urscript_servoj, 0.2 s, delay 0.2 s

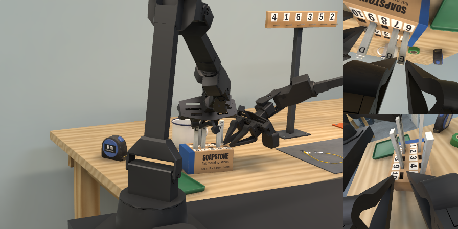R joints 45 53 59 64 48 89, 431 89 71, -11 83 -55, 99 14 1, 24. L joints 50 9 121 -79 34 106, 436 192 132, 78 -9 -61, 13 99 1, 17. Camera -803 823 498, 89 -40 -24, -40 -91 3
servoj([0.7810, 0.9225, 1.0267, 1.1210, 0.8333, 1.5610]) # right
rq_move(162) # right
servoj([0.8752, 0.1561, 2.1032, -1.3724, 0.5848, 1.8450]) # left
rq_move(189) # left

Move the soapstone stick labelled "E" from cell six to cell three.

servoj([0.8751, 0.1566, 2.1031, -1.3718, 0.5847, 1.8430]) # left
rq_move(231) # left
